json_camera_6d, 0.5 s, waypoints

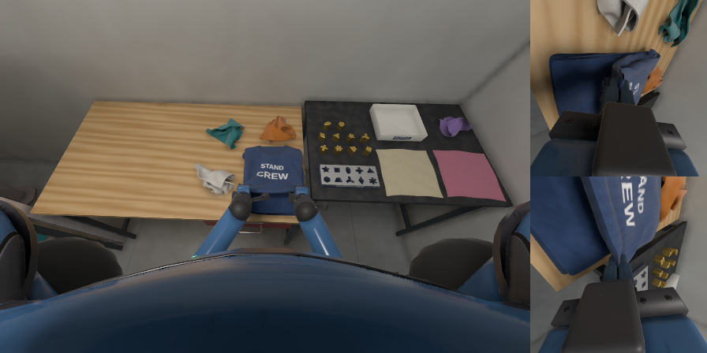R 140 61 889, 2 -26 97, 2 -97 -26, 7. L -81 54 892, 1 -26 97, 2 -97 -26, 8. Base. Head 0 63. Camera 1743, 0 -46 -89
{"right": {"position": [0.140, 0.061, 0.889], "rotation": [-1.000, -0.026, 0.013, 0.022, -0.967, -0.255], "gripper": 0.007}, "left": {"position": [-0.081, 0.054, 0.892], "rotation": [-1.000, -0.026, 0.007, 0.023, -0.965, -0.260], "gripper": 0.008}, "base": [0.000, 0.000, 0.000], "head": [0.001, 1.098]}

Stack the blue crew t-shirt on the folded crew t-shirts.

{"right": {"position": [0.139, 0.105, 0.901], "rotation": [-1.000, -0.026, 0.012, 0.022, -0.967, -0.256], "gripper": 0.005}, "left": {"position": [-0.082, 0.099, 0.904], "rotation": [-1.000, -0.026, 0.008, 0.023, -0.965, -0.260], "gripper": 0.005}, "base": [0.000, 0.000, 0.000], "head": [0.002, 1.098]}
